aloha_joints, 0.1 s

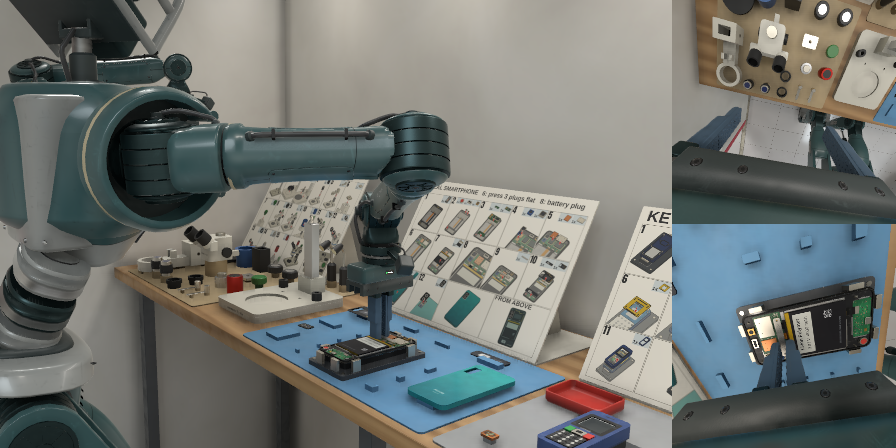R joints 95 41 -115 103 -92 68 -28, 448 -184 42, 1 0 -100, -100 0 -1, 7. L joints -6 111 18 105 113 -96 21, 365 430 295, 0 0 -100, 0 -100 0, 110. Torso joints 340. Base. Camera -278 -1026 415, 59 79 -17, 80 -60 1
[-0.099, 1.931, 0.322, 1.831, 1.974, -1.675, 0.359, 1.00, 1.652, 0.713, -2.005, 1.794, -1.602, 1.187, -0.493, 0.07, 0.340, 0.000, 0.000, 0.000]

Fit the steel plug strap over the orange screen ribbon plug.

[-0.099, 1.930, 0.322, 1.831, 1.974, -1.676, 0.359, 1.00, 1.653, 0.713, -2.005, 1.794, -1.602, 1.187, -0.493, 0.11, 0.340, 0.000, 0.000, 0.000]
